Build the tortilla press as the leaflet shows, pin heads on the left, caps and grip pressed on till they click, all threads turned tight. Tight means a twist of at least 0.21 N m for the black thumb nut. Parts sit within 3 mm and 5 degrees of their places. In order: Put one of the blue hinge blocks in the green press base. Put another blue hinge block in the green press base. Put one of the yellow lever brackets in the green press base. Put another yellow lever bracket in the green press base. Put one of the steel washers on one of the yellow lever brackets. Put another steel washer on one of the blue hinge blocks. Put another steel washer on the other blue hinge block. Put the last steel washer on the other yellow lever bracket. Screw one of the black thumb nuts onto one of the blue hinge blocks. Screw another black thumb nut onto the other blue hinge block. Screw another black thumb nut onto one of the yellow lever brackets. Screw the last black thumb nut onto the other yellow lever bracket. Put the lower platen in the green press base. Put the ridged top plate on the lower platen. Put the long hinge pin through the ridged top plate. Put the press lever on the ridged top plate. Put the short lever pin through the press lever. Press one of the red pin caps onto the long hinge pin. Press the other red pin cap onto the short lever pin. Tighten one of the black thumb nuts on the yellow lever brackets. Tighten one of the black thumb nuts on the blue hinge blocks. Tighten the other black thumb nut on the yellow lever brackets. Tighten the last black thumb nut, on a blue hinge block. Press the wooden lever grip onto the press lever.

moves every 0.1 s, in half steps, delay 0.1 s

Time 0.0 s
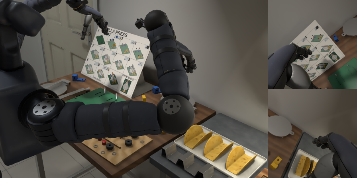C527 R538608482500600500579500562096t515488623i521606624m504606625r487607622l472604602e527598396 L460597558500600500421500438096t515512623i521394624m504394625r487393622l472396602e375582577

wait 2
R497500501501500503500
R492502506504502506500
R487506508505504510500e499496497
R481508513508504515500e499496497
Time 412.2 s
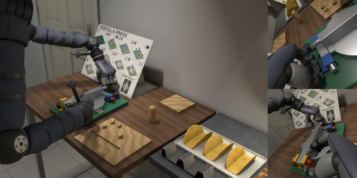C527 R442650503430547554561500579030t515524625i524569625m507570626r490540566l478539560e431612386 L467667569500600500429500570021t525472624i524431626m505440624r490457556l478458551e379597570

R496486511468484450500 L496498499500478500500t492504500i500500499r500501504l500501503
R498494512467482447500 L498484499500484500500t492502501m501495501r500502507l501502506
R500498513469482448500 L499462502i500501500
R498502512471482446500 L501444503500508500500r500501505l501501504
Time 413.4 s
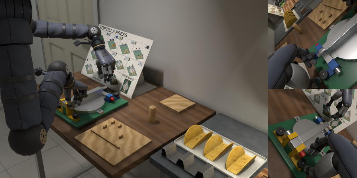C527 R442655506500600500533500595030t515524625i524569625m507570626r490540566l478539560e433621404 L467654568500600500441501581032t516477625i523430626m506430625r490460566l478461560e380593573

hold
R500522500
R501544498
R501554498
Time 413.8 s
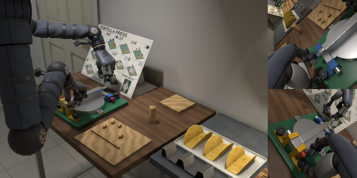C527 R442657507500600500533500595030t515524625i524569625m507570626r490540566l478539560e433621404 L467654568500600500441500581032t516477625i523430626m506430625r490460566l478461560e380593573

R500548500
R500530500
hold
hold
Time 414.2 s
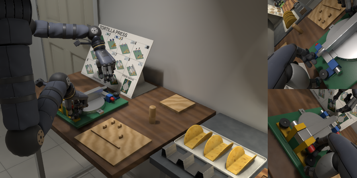C527 R442667506500600500533500595030t515524625i524569625m507570626r490540566l478539560e432621403 L467654568500600500441500581032t516477625i523430626m506430625r490460566l478461560e380593573

hold
Rt500507500i500496500m500494500
hold
Rt500507500i500495500m500494500
Rt500501499i500495500
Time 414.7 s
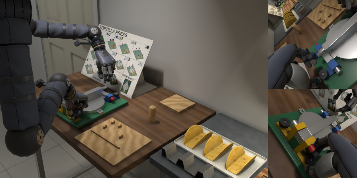C527 R442667506500600500533500595023t515528625i524566625m507566626r490540566l478539560e432621403 L467654568500600500441500581032t516477625i523430626m506430625r490460566l478461560e380593573

Ri500495500m500499499
Rt500504499i499500500m500498499
Rt501516496i499496498m499493497r500500499l501501499
Rt503527491i498491496m499488495r500500497l501500497
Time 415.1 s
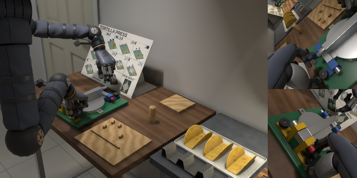C527 R442667506500600500533500595022t515527625i524564626m507565626r490540566l478539560e432621403 L467654568500600500441500581032t516477625i523430626m506430625r490460566l478461560e380593573

R500500500t503530489i498488496m499486494
Rr500500497l501500497
R501500503502516501500t502527490r500500497l501500497
R502500501502546501500
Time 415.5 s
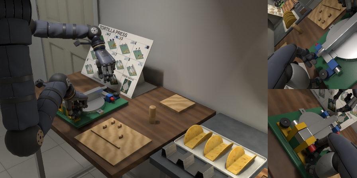C527 R442667506500600500534500594018t515530624i523563625m506564625r490540563l479539556e432621403 L467654568500600500441500581032t516477625i523430626m506430625r490460566l478461560e380593573

R500500500500572500500t503531488i498488496m499485494r500500497l500500498e395510531
R502500501499588497500t506532487i498488496m499484493r500500497l500500498e429510544
R504500499497592497500m499482492l500500498e473512552
R507500498498590499500t513530488m499480491r500501498l500501498e497514560
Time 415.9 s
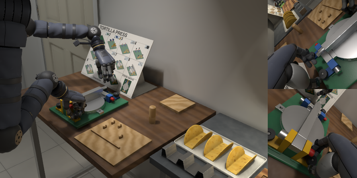C527 R441667507500600500577499564016t506532623i524560624m506566626r490540559l479539553e416623408 L466654569500600500441501581032t516477625i523430626m506430625r490460566l478461560e380593573

R507500498500582500500t516529488r500501498e503512562
R506498496498568499500t520529488e488508557
R506498494498548499500t522530488i498493497m500480491r499501499l500501499
Rt523530488
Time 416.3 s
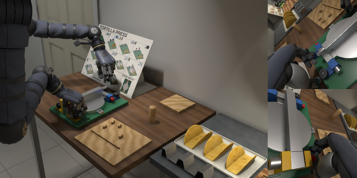C527 R442667508501600500599499516014t503533623i524558624m505566626r490540557l479540552e414625421 L467654569500600500441501581032t516477625i523430626m506430625r490460566l478461560e380593573

Rt524530488r500501499l500501499
Rt525530487i497493497m498479490r500502499
hold
R501500498500500500500t526531486i496492496l500501500
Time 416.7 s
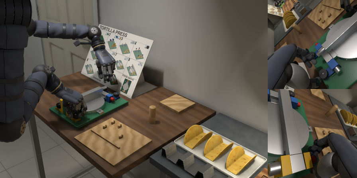C527 R442667508501600500599499511014t504533623i525557624m506566626r490542556l478541551e412625423 L467654569500600500441501581032t516477625i523430626m506430625r490460566l478461560e380593573

hold
R503500497
hold
R501500498500500500500
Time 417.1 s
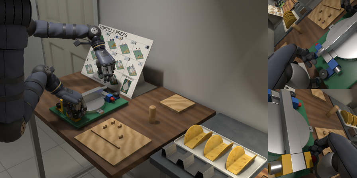C527 R441667508501600501599499513015t504533623i524558624m505566626r490543556l478542551e412625423 L467654568500600500441500581032t516477625i523430626m506430625r490460566l478461560e380593573

hold
hold
Ri497490496
Rt516523492i498493497m501484493
R504498495499498502500t506506499i499498499m500495498
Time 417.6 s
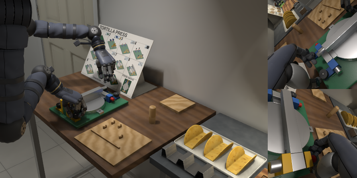C527 R441667508501600501599499514015t505533623i524558624m504567626r490543556l478542551e413625422 L467654568500600500441500581032t516477625i523430626m506430625r490460566l478461560e380593573

R506498494499492502500t500499500i500501500m500501500
R506498494498488499500t500498500i500503500m499502500
R504500493498484499500t501497500i500504500m499503500
R502500494500482500500t502496500i500504500m500505500 L501498496
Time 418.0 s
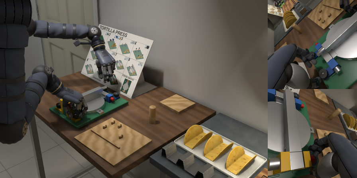C527 R442667507501600500598499521021t504529623i525561624m504568626r490543556l478542551e414625421 L466654569500600500441501581032t516477625i523430626m506430625r490460566l478461560e380593573

R501500498502480501500t506493501i500508501m501503500r500498504l500500503 L499494496500498500500
R500500500499478502500t508495501i499509501m502500499r500499504l501498505 L495480488500492500500
R498492499500480500500t508497501i499505501r500498507l501497506 L491466476500482500500
R496466494500488500500l500499503 L484464453500468500500
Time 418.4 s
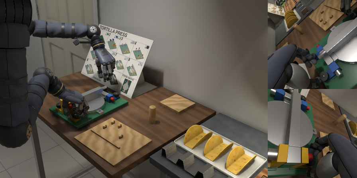C527 R442667506501600500594499535032t511523624i525570625m506571626r490541560l478541554e418625417 L466651567500600500438500578032t516477625i523430626m506430625r490460566l478461560e378593574

R501440490500488500500t503500500r500499505l500500502e516498489 L479470434500458500500
R533426494500470500500r500500502l500500502e558496483 L477476423500454500500
R573428503500448500500r500500502e604492479 L475482420499452502500
R604446515499440502500e631482486 L479488417499450502500
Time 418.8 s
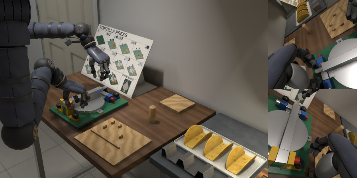C527 R446654506501600500586499551032t514523624i524570625m506570625r490540565l478540558e425624414 L461645553500600501417500556032t516477625i523430626m506430625r490460566l478461560e366596576

R619464528499440502500l501500501e638472495 L480494418498452499500
R620478539500446500500e633462505 L479498424498456499500
R617484542502452501500 L478502432500462500500
R608488544502460501500l500499501 L484506446500474500500
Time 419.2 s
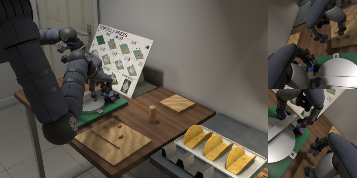C527 R471647512501600500557500582032t515523624i524570625m506570625r490540566l479540559e453619413 L457644536500600500403500525032t516477625i523430626m506430625r490460566l478461560e359603571

R594492541502470501500 L489508463500486500500
R573498534502482501500 L495506484500494500500
R551500525
R525500514500498500500 L500500500
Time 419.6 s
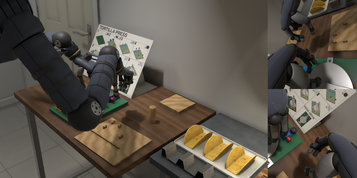C527 R489645520500600501540499592032t515523624i524570625m506570625r490540566l479539560e469611418 L455645529500600500401500516032t516477625i523430626m506430625r490460566l478461560e358609565

hold
hold
hold
hold
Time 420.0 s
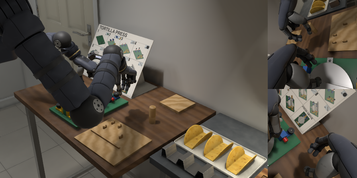C527 R491645521500600500539499592032t515523624i524570625m506570625r490540566l479539560e471610420 L455645529500600500401500516032t516477625i523430626m506430625r490460566l478461560e358609565

hold
R500502500
hold
hold
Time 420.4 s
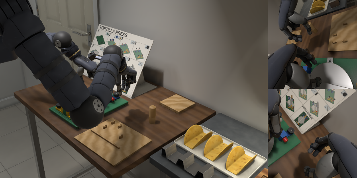C527 R491646521500600500539499592032t515523624i524570625m506570625r490540566l479539560e471610420 L455645529500600500401500516032t516477625i523430626m506430625r490460566l478461560e358609565

hold
B505500500
B517500500
B532500500
B545500500
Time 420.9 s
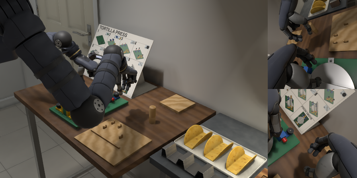C527 R492645522501600501539499592032t515523624i524570625m506570625r490540566l479539560e473611422 L456645530501600500401501516032t516477625i523430626m506430625r490460566l478461560e360609567

B554500500
L506504506 B556500501
B551500501
B540500500
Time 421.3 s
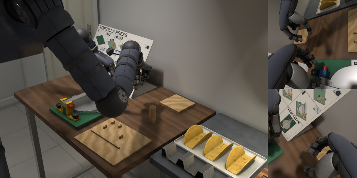C527 R510646538500600500539500592032t515523624i524570625m506570625r490540566l479539560e489611436 L473646546500600500401500516032t516477625i523430626m506430625r490460566l478461560e376609581

B526500500
hold
hold
L494502494 B500500500
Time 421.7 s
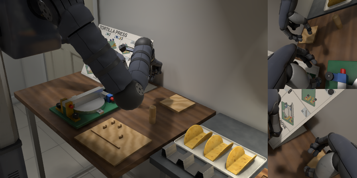C527 R519646546500600500539500592032t515523624i524570625m506570625r490540566l479539560e498610444 L483646554500600500401500516032t516477625i523430626m506430625r490460566l478461560e385609589

L495536496
L499568502
L501554503
L500518500
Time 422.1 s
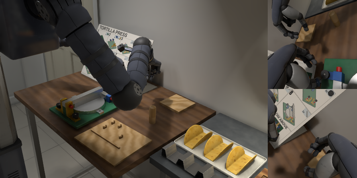C527 R518646545500600501539499592032t515523624i524570625m506570625r490540566l479539560e498611444 L481653553500600500401500516032t516477625i523430626m506430625r490460566l478461560e383610587

hold
hold
hold
hold
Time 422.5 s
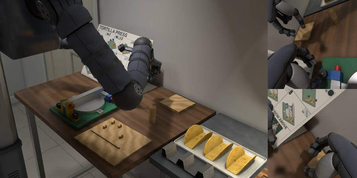C527 R518645545500600501539499592032t515523624i524570625m506570625r490540566l479539560e498610444 L481655553500600500401500516032t516477625i523430626m506430625r490460566l478461560e383611587

L503502503
hold
hold
hold
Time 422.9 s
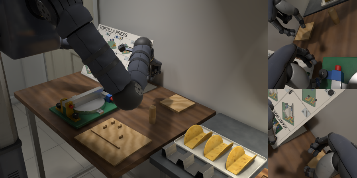C527 R518646546500600500539499592032t515523624i524570625m506570625r490540566l479539560e498611444 L482655554500600500401500516032t516477625i523430626m506430625r490460566l478461560e383611587

hold
hold
L500522500
L500544500
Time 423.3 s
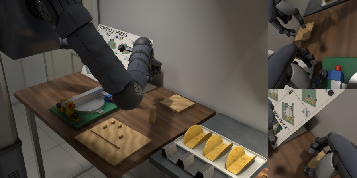C527 R518646545500600500539499592032t515523624i524570625m506570625r490540566l479539560e498611444 L482655554500600500401500516032t516477625i523430626m506430625r490460566l478461560e383611587

L500554500500502500500
L500550500
L500532500
hold
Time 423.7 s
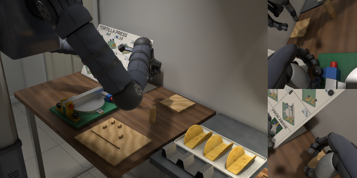C527 R518646545500600501539499592032t515523624i524570625m506570625r490540566l479539560e498611444 L482665554500600500401500517032t516477625i523430626m506430625r490460566l478461560e383612584

hold
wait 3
L499498497
hold
hold
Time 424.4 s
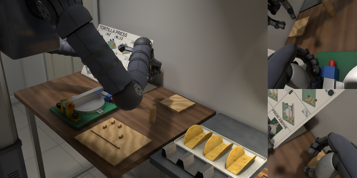C527 R518646545500600500539499592032t515523624i524570625m506570625r490540566l479539560e498611444 L482666554500600500401500517032t516477625i523430626m506430625r490460566l478461560e382613584

hold
Lt499494500i500506500m501505500
hold
Lt500494500i500506500m500505500
Lt500499500i500506500m500505500
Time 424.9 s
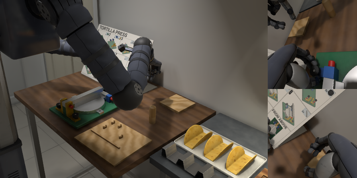C527 R518646545500600500539499592032t515523624i524570625m506570625r490540566l479539560e498611444 L482666553500600500401500517023t515473625i524435626m507434625r490460566l478461560e382613584

Li500501500m500505500
Lt500497499i500503499m500501499
Lt501484495i499507497m499505497r500500499l501500499
Lt503474491i498513496m499509495r500500497l501500497
Lt503476492i498512496
Lr500500497
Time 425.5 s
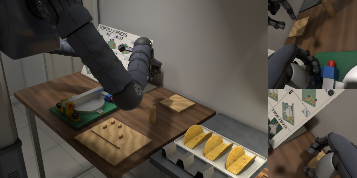C527 R518646545500600500539499592032t515523624i524570625m506570625r490540566l479539560e498611444 L482667553500600500401500517019t514470624i524436626m506437625r490460564l479461558e382613584

L502500501500516500500i498513496m500509496r500500497l501499497
L502502501500544500500
L502502501500568500500r500500497
L502502501499582502500t501476492m500508497r500499497l500500498
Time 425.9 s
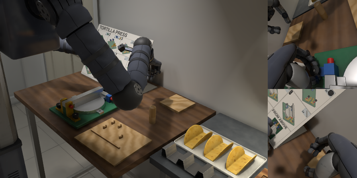C527 R518646545500600501539499592032t515523624i524570625m506570625r490540566l479539560e498610444 L482667554500600500407500537018t517471624i524436626m506439624r490460561l479460555e384610588

L501502498499588502500t498472489i498517494m500509496l500500498
L499500496500588500500t496470488i498520493r500499497l500500498
L499500496498582499500t493471488m500507497l500499498
L497498495498570499500t489473488i496521492r500499498
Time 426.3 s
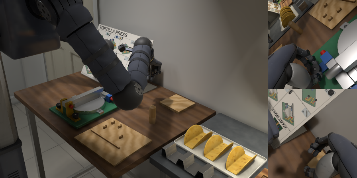C527 R518646546500600500539500592032t515523624i524570625m506570625r490540566l479539560e498611444 L483667554500600501446499584014t526468623i525434626m505442623r490459558l479460553e397599596

L496498494498550499500t486473489
L496498494500526500500t483474489i496522492m501504498r500499499l500499499
Lt481474489m501503498r499498499
hold
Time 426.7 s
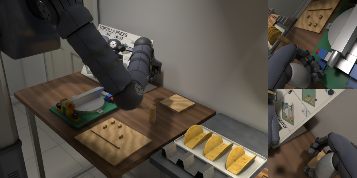C527 R518646546500600500539500592032t515523624i524570625m506570625r490540566l479539560e498611444 L483667554500600500472500596012t529466623i523434626m505444623r490458556l478459551e405597595

Lt479474488i498523491
L498498499500500500500
hold
hold
hold
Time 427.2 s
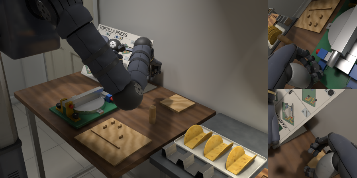C527 R518646545500600500539499592032t515523624i524570625m506570625r490540566l479539560e498611444 L483667554501600500470500596013t528466623i523433626m504444623r489457556l478458551e405597595

L500500500500500500500
hold
hold
hold
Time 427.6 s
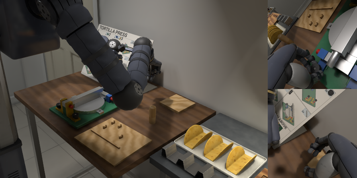C527 R518646545500600500539499592032t515523624i524570625m506570625r490540566l479539560e498610444 L483667554501600500469500595013t528466623i523433626m505443623r489457556l478458551e405598595

R504486495 L497498497500498500500t488480493i499518495m501503499
R509472490 L496498492499492502500t494493499i500506499m501501500
R516458482 L496498492499488502500t500501500i500499500m500499500
R519452475 L496498494500486500500t500502500i499497500m500497500
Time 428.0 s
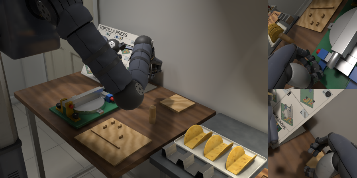C527 R519643545500600501539499592032t515523624i524570625m506570625r490540566l479539560e499610444 L483667554500600500465500594014t528467623i524433626m505444623r489457556l478458551e404598595

R521452469 L494498494500484500500t499502500i499496500m500495500
R524454466 L496498494500482500500t499503499i499496499m500494500
R528458465 L496500494499480502500t492513500i500490499m500482501r500502504l500502504
R531462464 L497496497500480500500t489517500i501493499m501479501r500501503l500501503
